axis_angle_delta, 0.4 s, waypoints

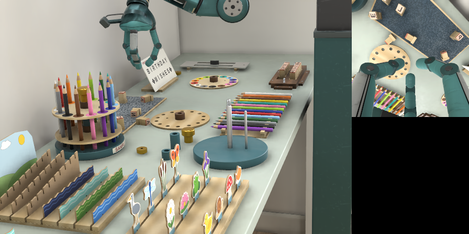R 401 148 159, 1 0 -100, 6 -100 0, 25, tips 0 -21 152, 18 10 152, -18 10 152. Base. Camera -179 1640 515, 30 -90 -31, -95 -29 -6

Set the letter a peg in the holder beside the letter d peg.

position: 3.3 1.7 -2.3; rotation: -0.02 0.05 -1.00 13.4; gripper: 2.5; thumb: 0.0 0.0 0.0; index: 0.0 0.0 0.0; middle: 0.0 0.0 0.0
base: 0.0 0.0 0.0
